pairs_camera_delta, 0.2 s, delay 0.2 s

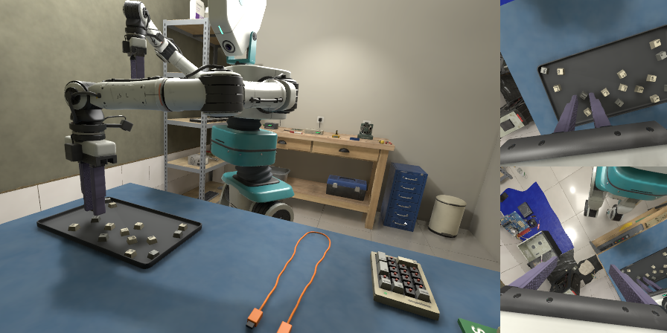R -414 -283 945, -7 97 25, 51 25 -83, 128. L -374 98 618, -8 97 25, 85 19 -49, 29. Camera 316, 8 -97 -25

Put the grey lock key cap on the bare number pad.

R: position x=+0 y=+0 z=+0 | L: position x=-1 y=+12 z=+3
